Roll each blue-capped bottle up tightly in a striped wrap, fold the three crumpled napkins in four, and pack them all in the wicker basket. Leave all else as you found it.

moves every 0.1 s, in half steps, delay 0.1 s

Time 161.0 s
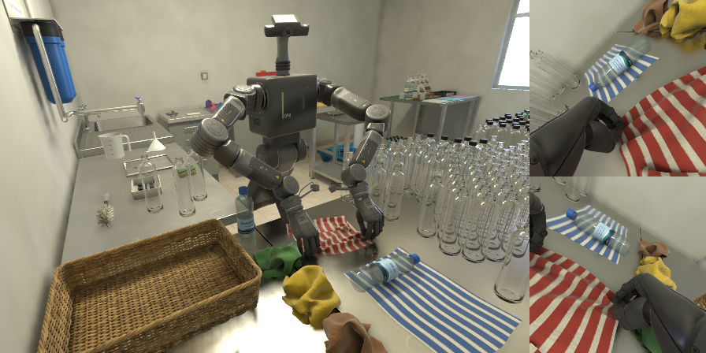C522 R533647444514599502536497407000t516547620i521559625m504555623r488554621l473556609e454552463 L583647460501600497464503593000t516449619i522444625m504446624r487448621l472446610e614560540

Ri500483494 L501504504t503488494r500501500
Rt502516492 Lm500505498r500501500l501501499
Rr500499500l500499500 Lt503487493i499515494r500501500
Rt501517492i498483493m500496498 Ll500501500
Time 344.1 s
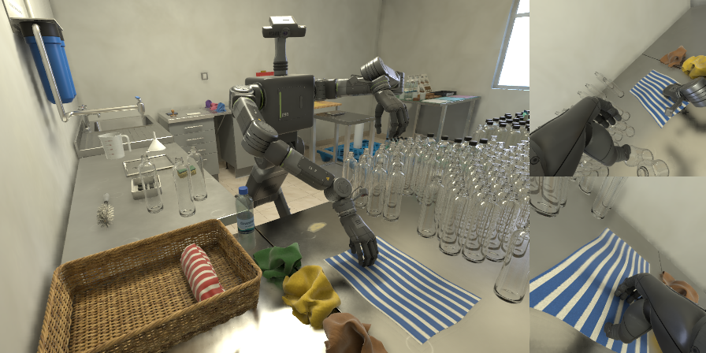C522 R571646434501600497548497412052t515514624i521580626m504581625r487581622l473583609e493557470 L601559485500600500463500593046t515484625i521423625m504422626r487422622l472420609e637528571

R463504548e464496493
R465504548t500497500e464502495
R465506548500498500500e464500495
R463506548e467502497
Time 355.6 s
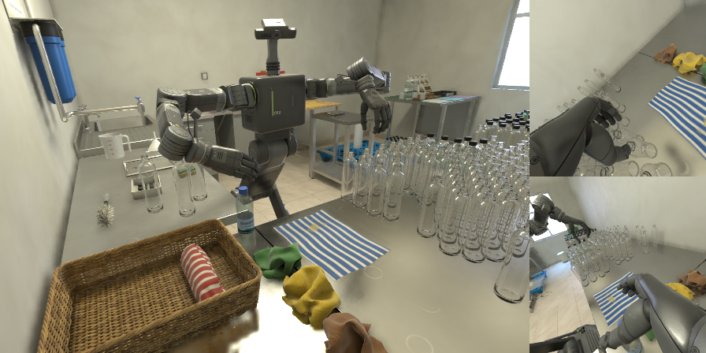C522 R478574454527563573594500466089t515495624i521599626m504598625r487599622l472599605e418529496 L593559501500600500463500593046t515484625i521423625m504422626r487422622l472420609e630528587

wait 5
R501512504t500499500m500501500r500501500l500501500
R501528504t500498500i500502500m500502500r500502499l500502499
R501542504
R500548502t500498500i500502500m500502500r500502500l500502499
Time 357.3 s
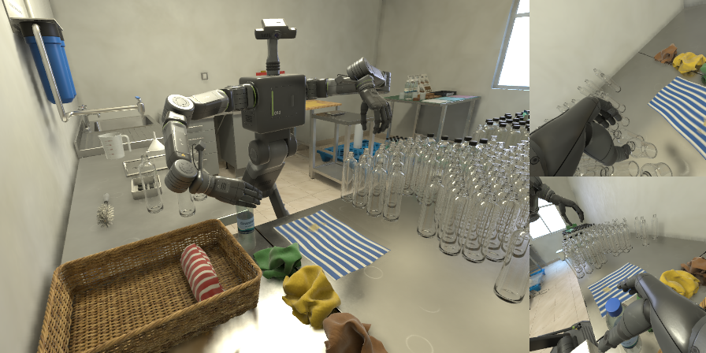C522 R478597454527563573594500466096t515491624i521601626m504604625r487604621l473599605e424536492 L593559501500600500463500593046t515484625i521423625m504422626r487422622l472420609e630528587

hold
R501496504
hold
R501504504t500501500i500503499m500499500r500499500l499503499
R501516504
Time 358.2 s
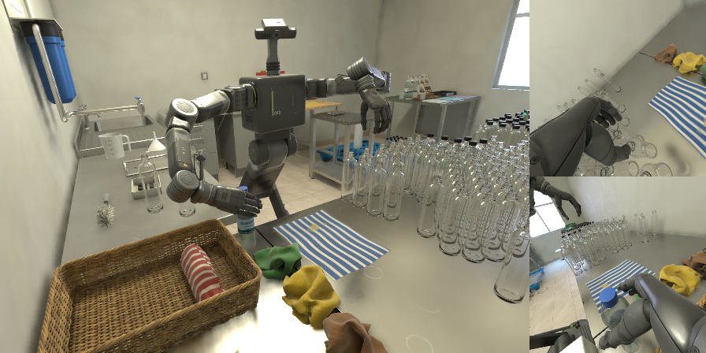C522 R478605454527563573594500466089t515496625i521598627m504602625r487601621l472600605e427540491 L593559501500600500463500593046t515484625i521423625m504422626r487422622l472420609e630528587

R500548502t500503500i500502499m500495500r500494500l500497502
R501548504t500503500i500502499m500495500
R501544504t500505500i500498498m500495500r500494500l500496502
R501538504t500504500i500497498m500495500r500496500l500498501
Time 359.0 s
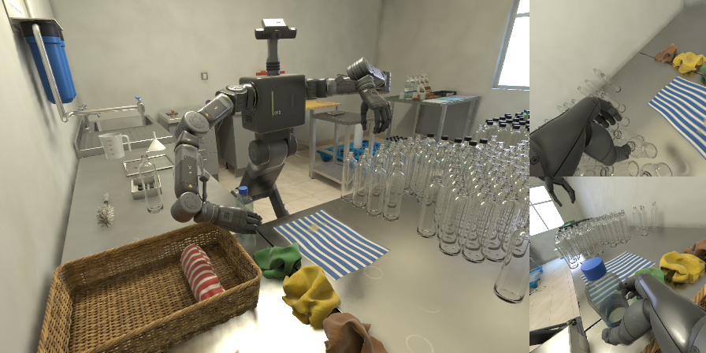C522 R478620454527563573594500466071t515508625i521596627m504591625r487593621l473592608e435550489 L593559501500600500463500593046t515484625i521423625m504422626r487422622l472420609e630528587

Rt499500500i500504499m500498500r500497500l499498501
Rt500507500i500500499m500492500r500492500l499493500
Rt500510500i500494499m500488500r500487500l499490500
Rt500504500i500490500m500488500r500488500l500490499
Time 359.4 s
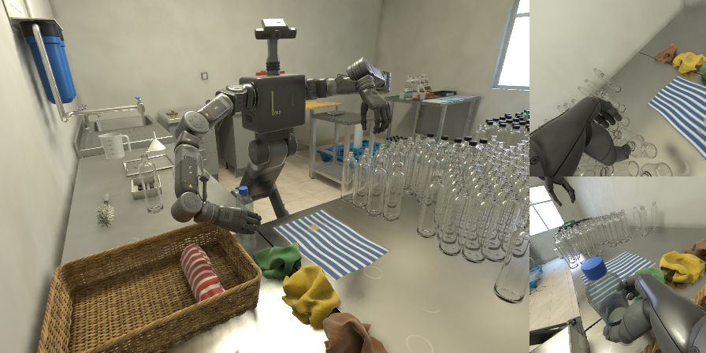C522 R478621454527563573594500466064t515511625i521593625m504586625r487587621l473584610e435550489 L593559501500600500463500593046t515484625i521423625m504422626r487422622l472420609e630528587

Rt500496500i500488500m500488500r500488500l500490500
Ri500488500m500500499r500494500l500495500
Ri500488500r500495500l500496500
Rt500502500i500499500m500498499r500499500l500502500
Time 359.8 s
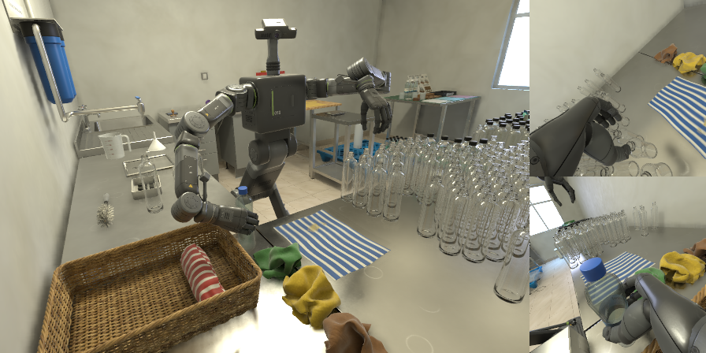C522 R479620454527563573594500466057t515508625i521579625m504579625r487574621l473574609e435550489 L593559501500600500463500593046t515484625i521423625m504422626r487422622l472420609e630528587

Rt501514499i500496499m500492499
Rt502527496i500490498m500489499
Rt502532494i500485497m500490498
Rr501495499
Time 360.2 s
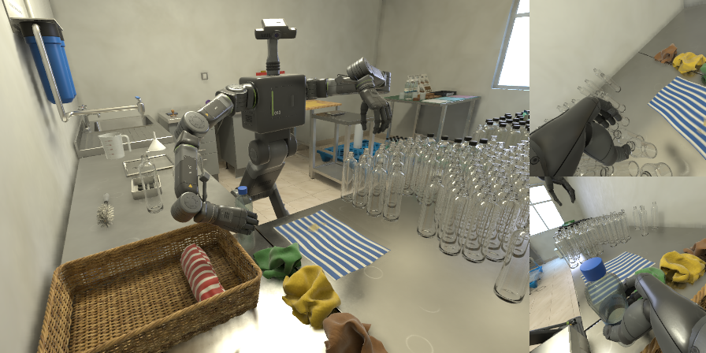C522 R478621454527563573594500466052t515511625i521578625m504578625r487574621l473576609e435550489 L593559501500600500463500593046t515484625i521423625m504422626r487422622l472420609e630528587

Rt502532493i499482496m501486497l500496500
hold
hold
R503488505t501533493i500483497
R506478507498500500500
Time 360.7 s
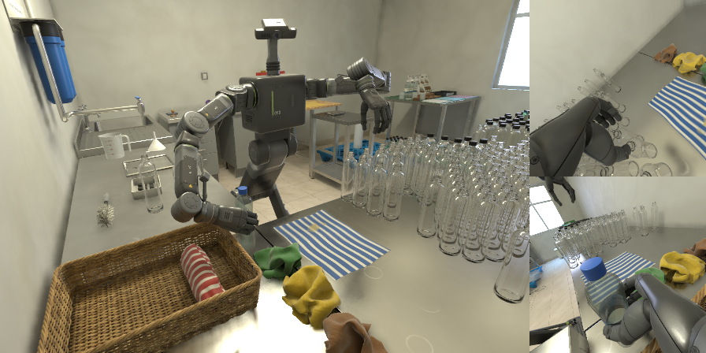C522 R478621454527563573594500466052t515510624i521577625m504577625r488572621l473572609e435550489 L593559501500600500463500593046t515484625i521423625m504422626r487422622l472420609e630528587

R512464510494504501500
R518454509493508504500
R528452507493518504500
R534456505495524503500t504533493r500496499
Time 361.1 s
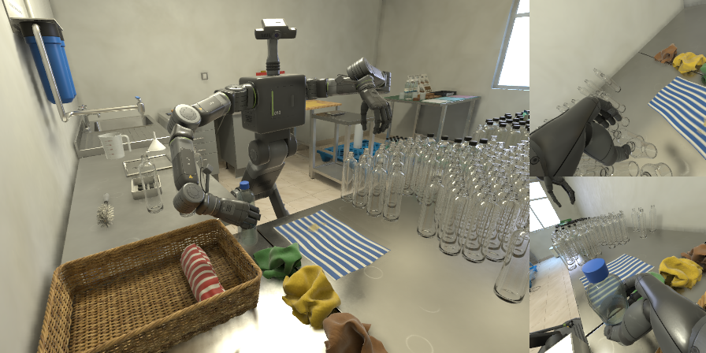C522 R481615455528566570593500462052t514510624i521576625m504577625r488573621l473572609e429544490 L593559501500600500463500593046t515484625i521423625m504422626r487422622l472420609e630528587

R535466503496530503500
R537472501496530501500
R539476500498532500500
R539478502498532500500
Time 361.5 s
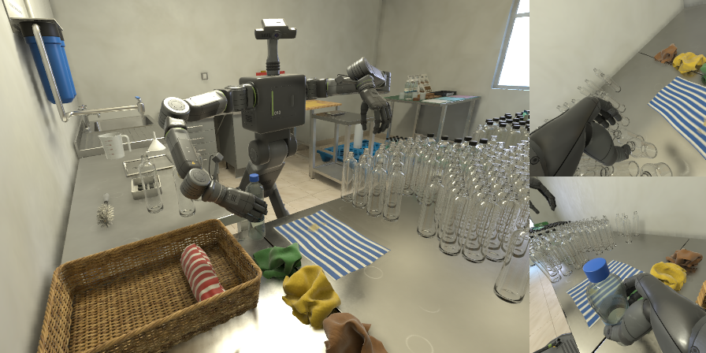C522 R489610455540568561583500445052t514510624i521577625m504577626r488572621l473572609e420539495 L593559501500600500463500593046t515484625i521423625m504422626r487422622l472420609e630528587

R537478501500532500500
R536478499502530498500
R535478499504530497500t505533493
R535482499502530498500
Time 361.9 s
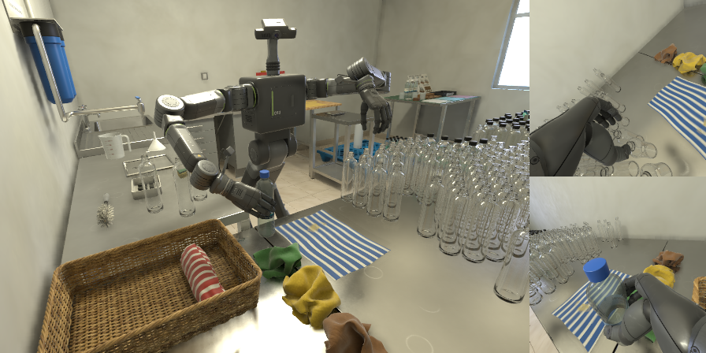C522 R497607454553568552570500428052t514510624i521577625m504577626r488572621l473572609e414537499 L593559501500600500463500593046t515484625i521423625m504422626r487422622l472420609e630528587

R537486501500532498500
R539490502500532498500
R538490507501530496500
R534492507501530496500
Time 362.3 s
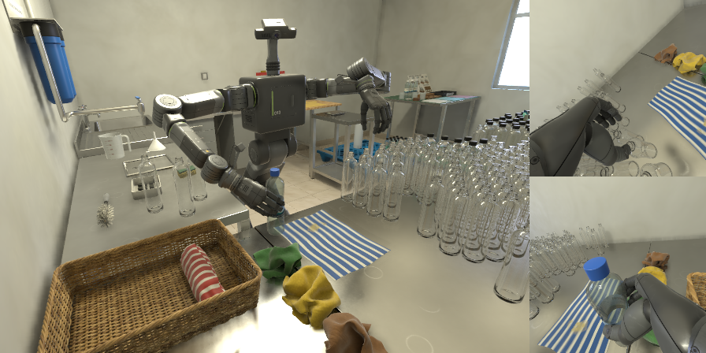C522 R505605453564566539552500415051t516511624i521577625m504577626r488572621l473572609e412536501 L593559501500600500463500593046t515484625i521423625m504422626r487422622l472420609e630528587

R528494507502530498500
R521494502502532500500
R516492497500530500500
R515492493498530500500
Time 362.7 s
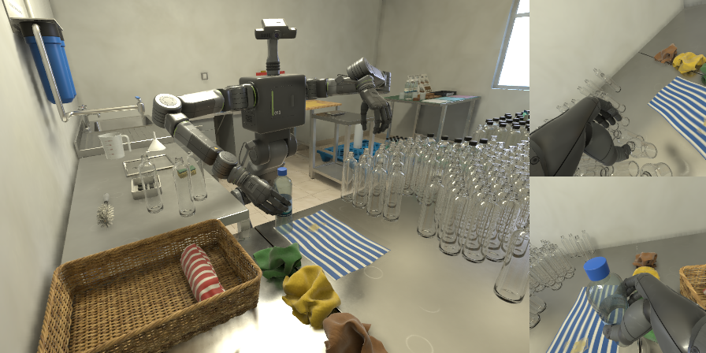C522 R510605453572565525533501406051t516511624i521577625m504577626r488572621l473572609e412536502 L593559501500600500463500593046t515484625i521423625m504422626r487422622l472420609e630528587

R525492493497530505500e516496489
R538494496498528509500e526500478
R546502505499524516500e542498467
R547508511498518521500e550494463
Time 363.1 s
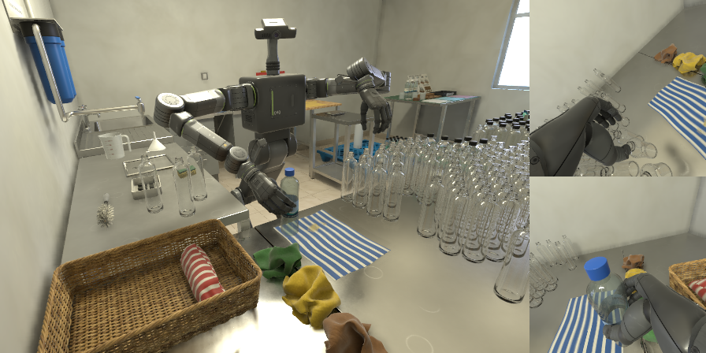C522 R516605451573568510513500401051t516511624i521577625m504577626r488572621l473572609e414535499 L593559501500600500463500593046t515484625i521423625m504422626r487422622l472420609e630528587

R539512511497512527500t502533493m500486496r500497500e550494465
R528516509494508530500e552496467
R522518508494502530500e547500472 Le502504498
R522518510494498530500e548498474
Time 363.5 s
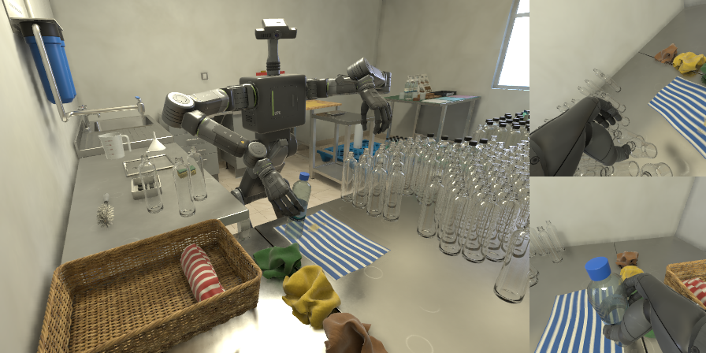C522 R523609452559581502505499400051t516511624i521577625m504577626r487571621l473572609e424534492 L593560501500600500463500593046t515484625i521423625m504422626r487422622l472420609e630528587

R520518510494496530500e548500476
R521520514494492530500e549502478
R522518516494490530500e549502480
R524516518493490528500e553496479
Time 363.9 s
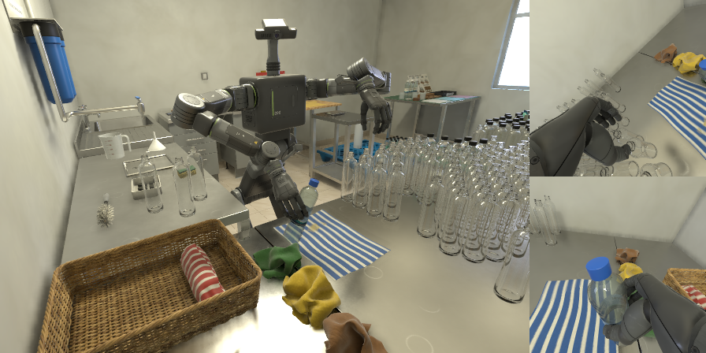C522 R526615453541591501509497400051t516511624i521577625m504577626r487571621l473572609e434535487 L593559501500600500463500593046t515484625i521423625m504422626r487422622l472420609e630528587

R524516518493490528500e555494481
R522516518493488528500e554504485
R524510518493486528500e551508488
R522516520495484527500t500533493i499483497r501496499e551506488
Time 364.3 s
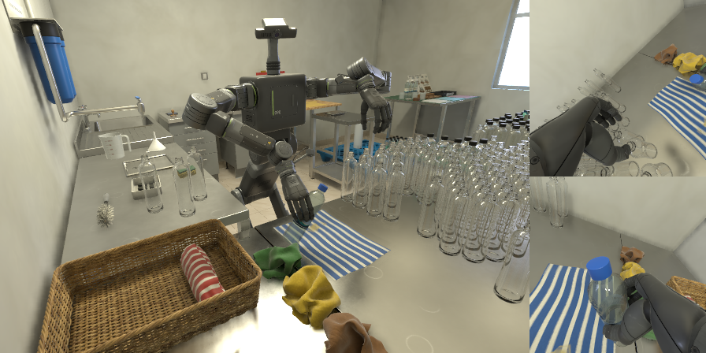C522 R531619456523597499518495402051t516511624i521577625m504577626r487571621l473572609e445535484 L593559501500600500463500593046t515484625i521423625m504422626r487422622l472420609e630527587

R525516522495484526500e557502489
R526508517493484524500e557492490
R528508519493482524500
R529512521495482526500
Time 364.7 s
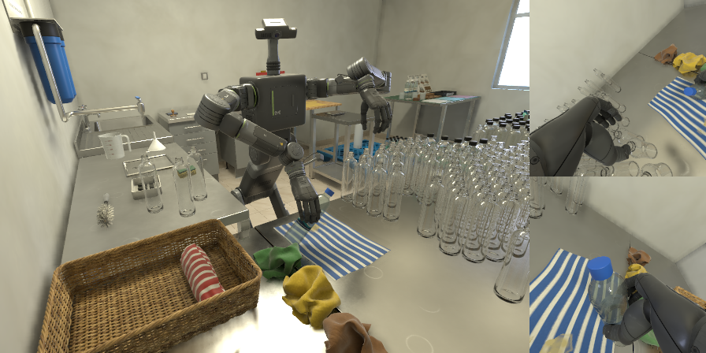C522 R535623459506600497530495405051t516511624i521577625m504577626r488571621l473572609e455535481 L593559501500600500463500593046t515484625i521423625m504422626r487422622l472420609e630528587

R529510521495482526500e555508497
R531508520495482524500e551520500
R529508521494482522500e547514501
R526506517493482518500e549508502
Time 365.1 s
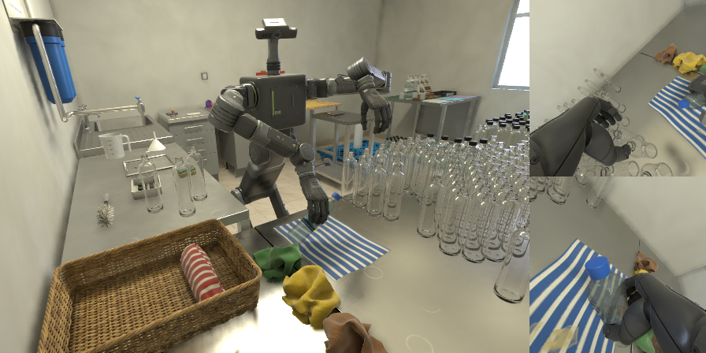C522 R540627463489599493542498409051t516511624i521577625m504577626r488570621l473572609e466537481 L593559501500600500463500593046t515484625i521423625m504422626r487422622l472420609e630528587

R521504514495486513500e539502502
R516500511496490511500t499533493m501486495r500498500e529500502
Re521496502
R503494504
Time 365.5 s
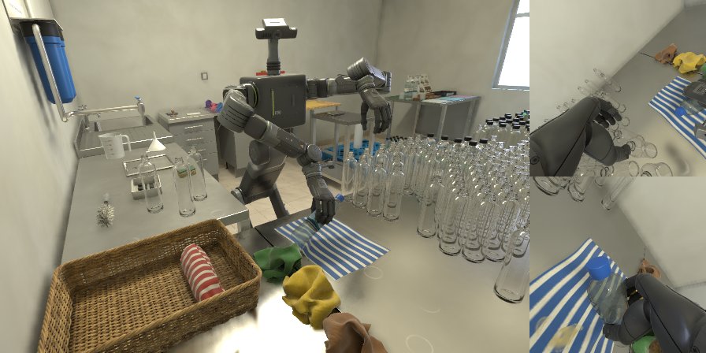C522 R544629465480597489550500413051t516511624i521577625m504577625r488571621l473572609e474538481 L593559501500600500463500593046t515484625i521423625m504422626r487422622l472420609e630528587

hold
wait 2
Rt498533493r500497500
hold
R498494502
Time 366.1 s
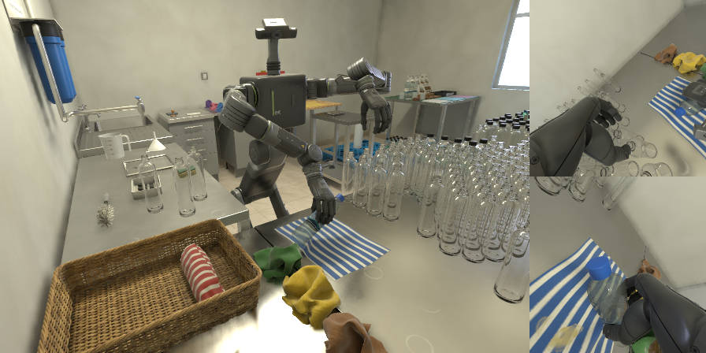C522 R544629465481597489550500414051t516511624i521577625m504577625r487571622l473572609e475537481 L593559501500600500463500593046t515484625i521423625m504422626r487422622l472420609e630528587

Rm501485495r501496499
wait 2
R496496501
R491498498498500502500
R487504496497500505500
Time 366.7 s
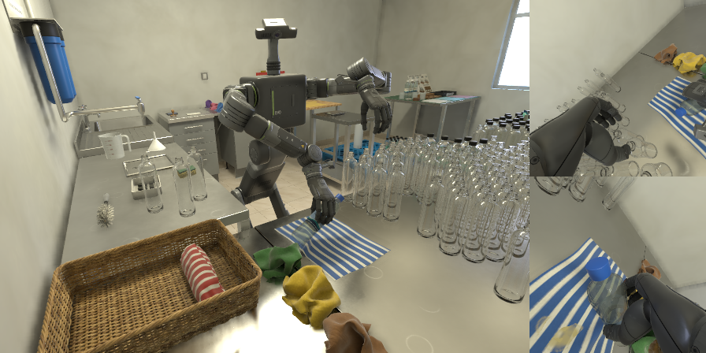C522 R544629465481597489550500413051t516510624i521577625m505577625r488571622l473572609e475537481 L593559501500600500463500593046t515484625i521423625m504422626r487422622l472420609e630528587

R487506495497500505500
R489508496497500505500
R493504497497500505500
R496502501
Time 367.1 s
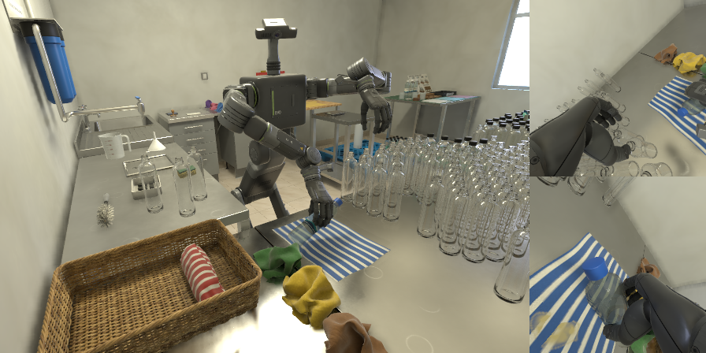C522 R541631464478597487550500413051t516510624i521577626m505576625r488571621l473572609e475538481 L593559501500600500463500593046t515484625i521423625m504422626r487422622l472420609e630528587

hold
hold
hold
R505502503498500502500
R509510506
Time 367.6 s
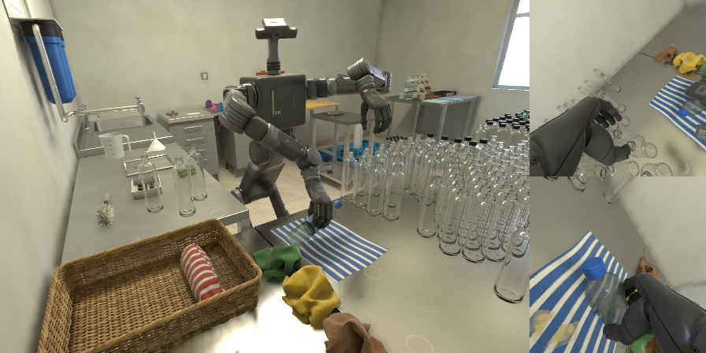C522 R541632463476596486550500414051t516510624i521577626m505576625r488571621l473572609e475539481 L593559501500600500463500593046t515484625i521423625m504422626r487422622l472420609e630528587

R513518512497500505500
R515522511497500507500t498534493r500498500e528526507
R515526511495500507500e522540508
R512526510497500507500
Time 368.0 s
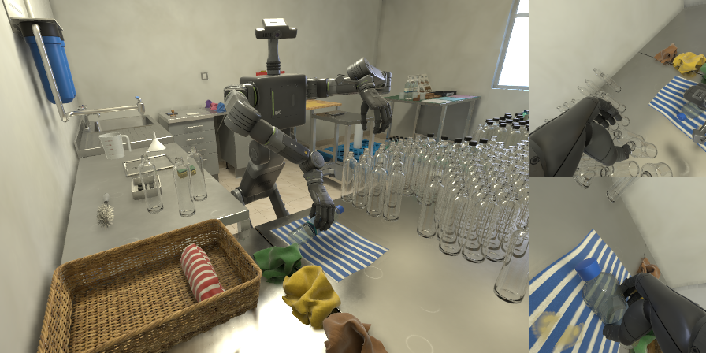C522 R543635464472595484550500414052t515510624i521576626m505576625r488572621l473572609e480542482 L593559501500600500463500593046t515484625i521423625m504422626r487422622l472420609e630528587

R508524509497500505500
R507518505496500503500
hold
R500500502
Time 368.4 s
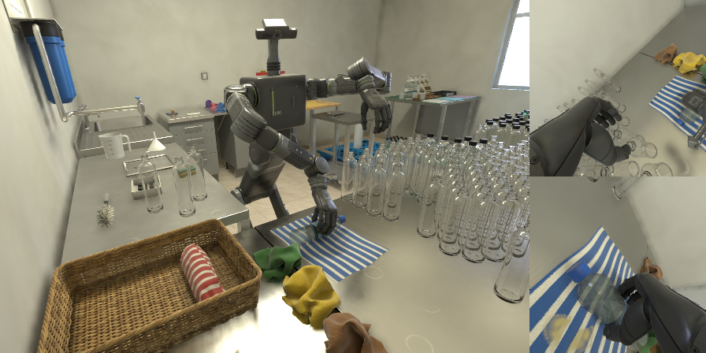C522 R545641466468593482550500413052t514509624i521576626m505576625r487573621l473572609e485549484 L593559501500600500463500593046t515484625i521423625m504422626r487422622l472420609e630528587

hold
R498498502
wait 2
R498494502502498498500t501535493m500487496
R498490502
R497488505502496498500
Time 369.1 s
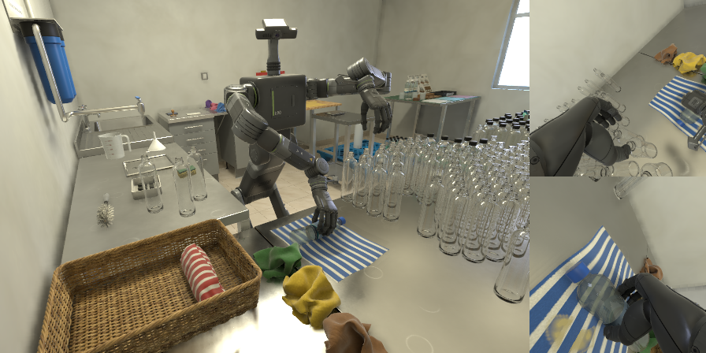C522 R545641466468593481551500414052t514509624i521576626m504576625r487573621l473572609e485549484 L594559501500600500463500593046t515484625i521423625m504422626r487422622l472420609e630528587

R497488507500494498500
R497492507500492498500
R497496507
R497500507502496500500
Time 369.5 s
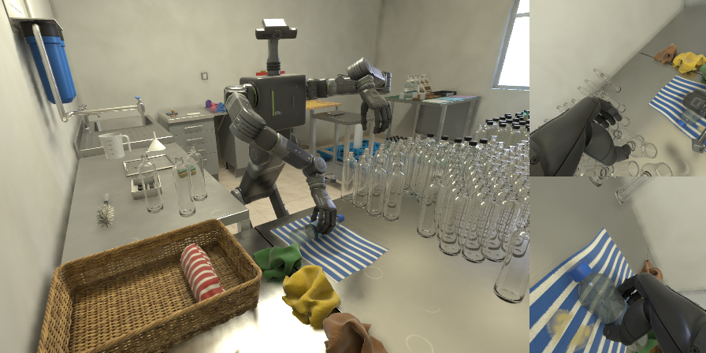C522 R544640467469593480554500416052t515509624i521576626m504576625r487573622l473572609e483548483 L593559501500600500463500593046t515484625i521423625m504422626r487422622l472420609e630528587

R499504504
R498506502
hold
R498502502
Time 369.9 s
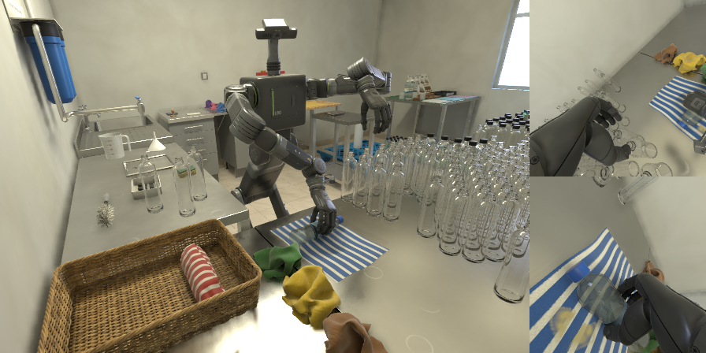C522 R544641467469593480555500417052t515509624i521576626m504576624r487573621l473572609e483548483 L593559501500600500463500593046t515484625i521423625m504422626r487422622l472420609e630528587

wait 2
R498500502500500500500t500518499i500492499m500493499r500498500
Rt501500500i501500500m500499500r500499500
R498498502t500499500i500501500m500501500r500501500l500501500
Rt500499500i500502500m500502500r500502500l500502500
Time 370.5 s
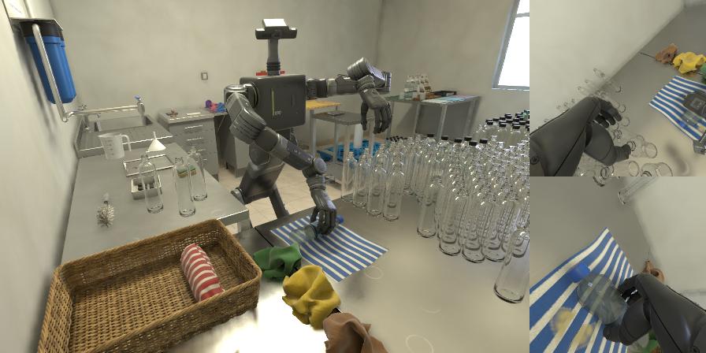C522 R544641467468592479555500416054t515508625i521577626m504576625r487573621l473572609e483549484 L593559501500600500463500593046t515484625i521423625m504422626r487422622l472420609e630528587

Rt500499500i499502500m500502500r500503500l500503500
Rt500498500i500503500m500503500r500504500l500504500
Ri500506500m500507500r500510500l500510500
Rt500501500i500506500r500510500l500513500
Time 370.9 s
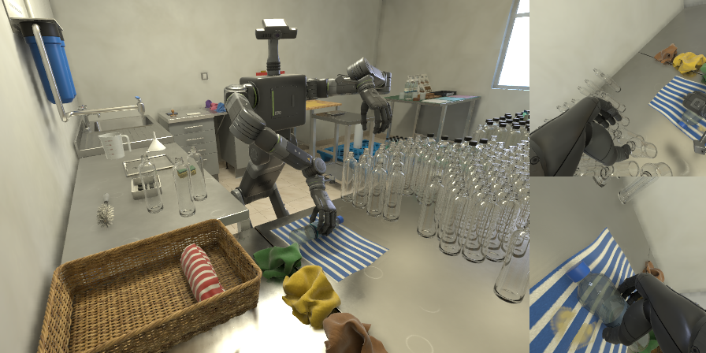C522 R544641467468593480555500417059t515506625i521580626m504579625r487576622l473575609e483549484 L593559501500600500463500593046t515484625i521423625m504422626r487422622l472420609e630528587

Rt501500500i500506500m500506501r500509500l500512499
Rt500499500i500505500m500505501r500505500l500504500
Rt500497500i500505500m500505500r500505500l500502500
R498494500t500498500l500502499
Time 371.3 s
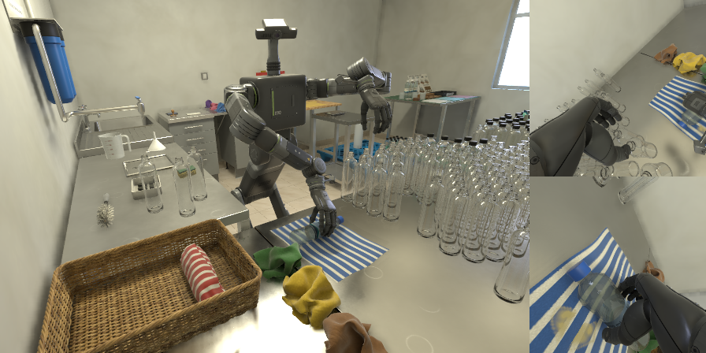C522 R544641467468593480555500417067t515505625i521587626m504587626r487588622l473589609e483549483 L593559501500600500463500593046t515484625i521423625m504422626r487422622l472420609e630528587

R498490500t500496500i500505500m500505500r500505500l500506498
R500486502
R505474503502500498500t500497500m500503500l499505498
R507462505503500493500t501500500i500499500m500500499r501500500l499501500e493474495
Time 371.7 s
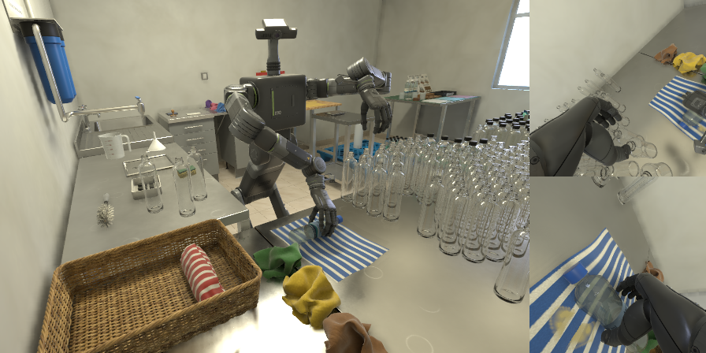C522 R544640467468593480555500417077t515501625i521593626m504593626r487593622l473593608e483548483 L593559501500600500463500593046t515484625i521423625m504422626r487422622l472420609e630528587

R501448506506500489500t500504500i500500499m500499500
R491444508511500484500t500502500m500498500r500498500l500499500
R469450506512500479500t500502500i500501500r500497500
R448462504514500477500t500509500i500495501m500496500r500496500l500498501
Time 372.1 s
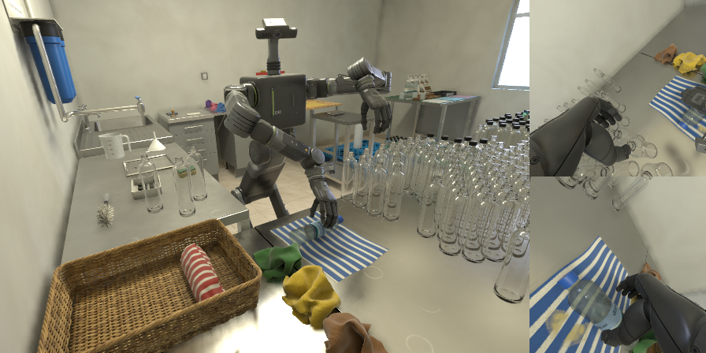C522 R545632468475595484555500417075t515503625i521593625m504592625r488593622l472593608e477542482 L594559501500600500463500593046t515484625i521423625m504422626r487422622l472420609e630528587

R431476504514502477500t500502500i500496500m500498500r500498500
R429482504512502477500t500503500i500498500r500496500l500496501e387488506
R430492508512500477500t500512500i500493500m500495500e395496515
R431500512512500479500t500503500i500496500r500496500l500497500e396498521
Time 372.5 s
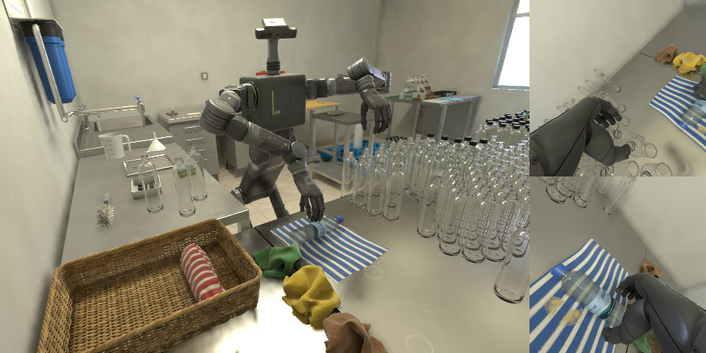C522 R533626469491599492554498416068t515507625i521590626m504590625r488589622l473590609e456539481 L593559501500600500463500593046t515484625i521423625m504422626r487422622l472420609e630528587

R429510512512502479500i500496500l500498500
R433516513513502481500t500502500r500496500l500497500
R436524515511502484500t500510499i500496500m500498500
R442528516509502484500t500501500m500497500r500497500l500498500
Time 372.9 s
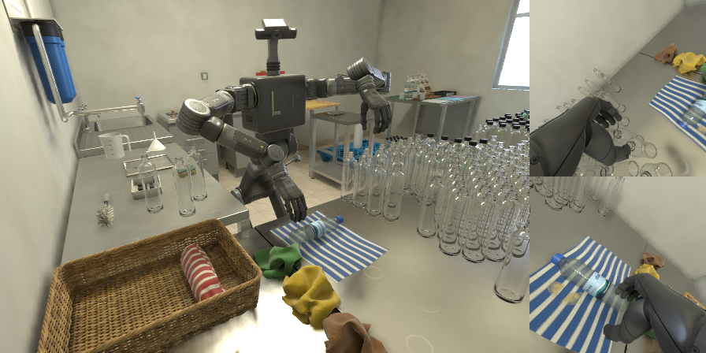C522 R520628471505600500554498416058t515512625i521585626m504585625r488585622l473586609e436540487 L593559501500600500463500593046t515484625i521423625m504422626r487422622l472420609e630528587

R450530514507502486500t500502500m500497500
R460526512506500491500t500495500
R477514507503500495500
hold
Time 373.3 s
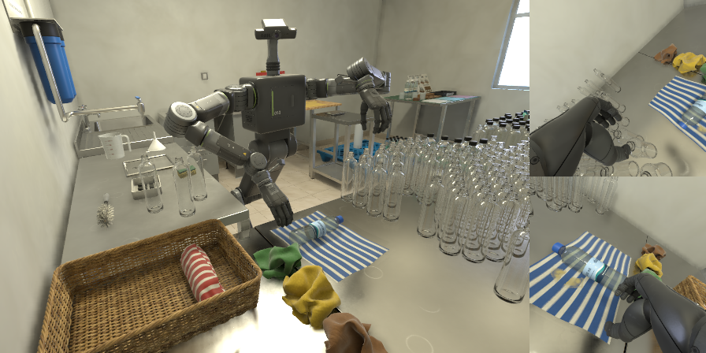C522 R510634474515599506553497415051t515516625i521581626m504582625r488582622l473584609e424543493 L593559501500600500463500593046t515484625i521423625m504422626r487422622l472420609e630528587

hold
hold
hold
hold
R501498504 L496508501500498500500
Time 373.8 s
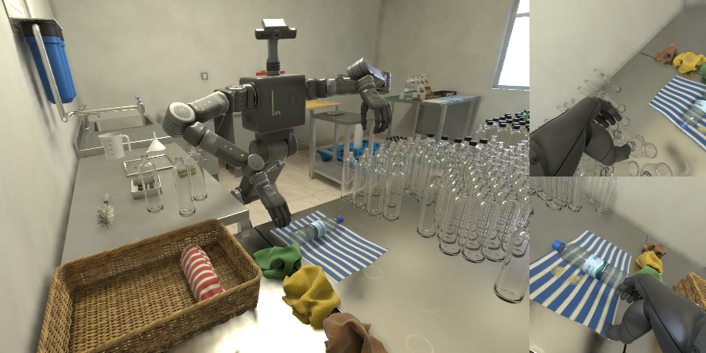C522 R509634474515599507553497415054t515513624i521581626m504582625r488582622l473584609e423543493 L593559501500600500463500593046t515484625i521423625m504422626r487422622l472420609e630528587

L484536493502494500500e491506484
L468576484504490501500e481514467
L451616477506486501500e472530453
L436648478506482499500e459542439
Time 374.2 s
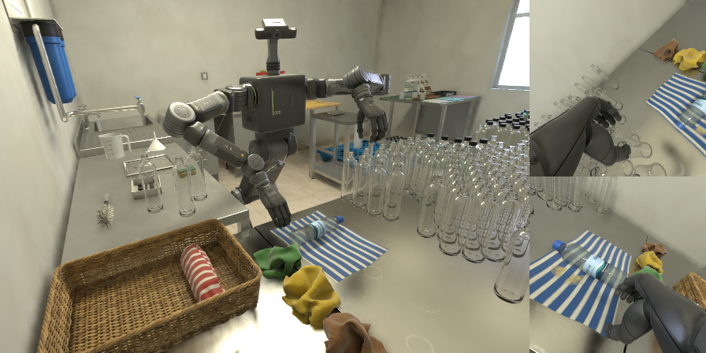C522 R509634474515599506552497415054t515513624i521581626m504582625r488582622l473584609e423543493 L589570498500600503458498591046t515484625i521423625m504422626r487422622l472420609e628529584

L422670487504482497500e447552431
L410676500499484496500e439552431
L407676513497488496500e434556436
L405664525493494497500e431556442
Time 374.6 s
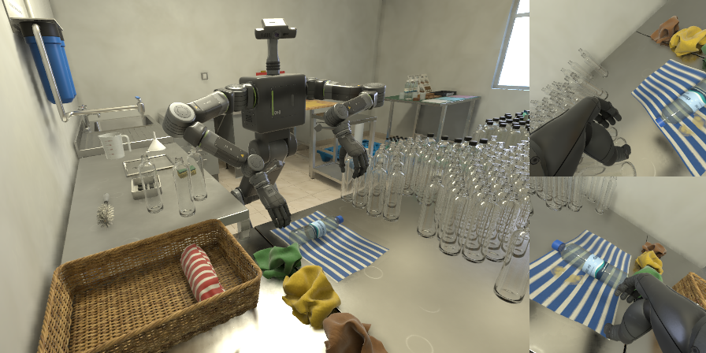C522 R509635474515599507552497415054t515513624i521581626m504582625r488582622l473584609e423543493 L573604496501600505448496585046t515484625i521423625m504422626r487422622l472420609e618539571

L414638530492498500500e436552454
L425614533490500502500e441544463
L443582530492500502500e451530471
L462550522494502501500e468520482
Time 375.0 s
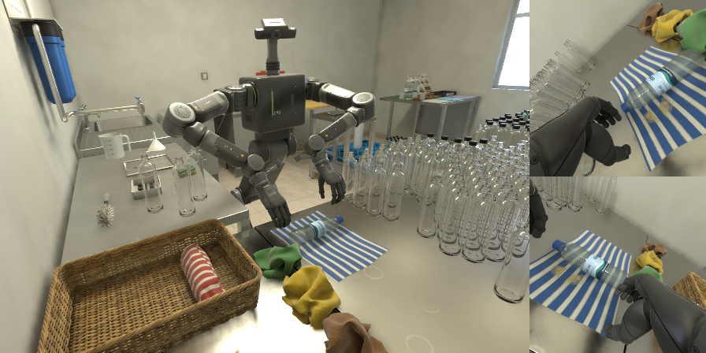C522 R509634474515599507552497415054t515513624i521581626m504582625r488582622l473584609e424543493 L556631501501600500447501585046t515484625i521423625m504423626r487422622l472420609e606549561

L482522510e484514493
Le493504497
hold
hold
